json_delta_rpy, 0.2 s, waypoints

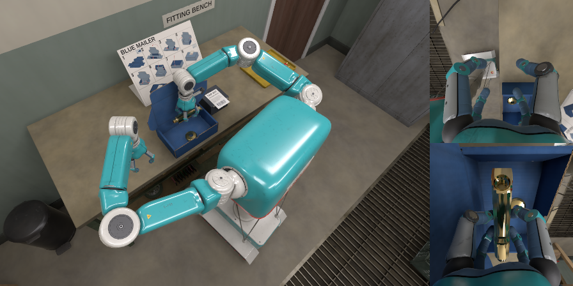R 428 72 956, 0 1 -100, -60 80 1, 31, tips 0 -21 123, 24 0 122, 0 24 123, -21 0 122. L 361 379 1019, 1 1 -100, 80 60 1, 68, tips 0 41 123, 40 0 123, 0 -40 123, -40 0 123. Base. Camera -107 496 1820, 33 -40 -85, -73 -69 3

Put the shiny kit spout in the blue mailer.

{"right": {"position": {"x": 11.7, "y": 20.2, "z": -28.4}, "rotation": {"roll": 0.2, "pitch": -0.3, "yaw": 0.0}, "grip": 0.13, "thumb": {"thumb_x": 0.0, "thumb_y": 23.0, "thumb_z": -13.1}, "index": {"index_x": -31.9, "index_y": 1.0, "index_z": -20.0}, "middle": {"middle_x": 1.0, "middle_y": -34.0, "middle_z": -21.0}, "ring": {"ring_x": 31.0, "ring_y": 1.0, "ring_z": -19.0}}, "left": {"position": {"x": -0.1, "y": -0.1, "z": -0.1}, "thumb": {"thumb_x": 0.0, "thumb_y": 0.1, "thumb_z": 0.0}, "index": {"index_x": 0.6, "index_y": 0.0, "index_z": 0.4}, "middle": {"middle_x": 0.0, "middle_y": -0.6, "middle_z": 0.0}, "ring": {"ring_x": -0.6, "ring_y": 0.0, "ring_z": 0.0}}}
